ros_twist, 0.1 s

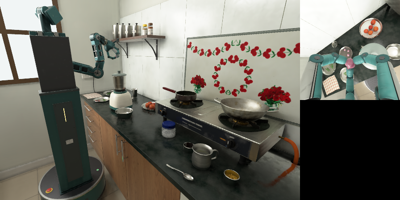R -14 -492 450, -2 -58 -82, -44 74 -51, 18, tips 0 -18 136, 15 9 135, -15 9 136. Base. Camera -1331 99 503, 78 -55 -30, -58 -81 0

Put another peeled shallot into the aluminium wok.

twist: {linear: {x: 0.000, y: 0.000, z: 0.000}, angular: {x: 0.00, y: 0.00, z: 0.00}}
gripper: {position: 0.003}
thumb: {thumb_x: 0.000, thumb_y: 0.000, thumb_z: 0.000}
index: {index_x: 0.000, index_y: 0.000, index_z: 0.000}
middle: {middle_x: 0.000, middle_y: 0.000, middle_z: 0.000}
cmd_vel: {linear: {x: -0.215, y: 0.000}, angular: {z: 0.02}}
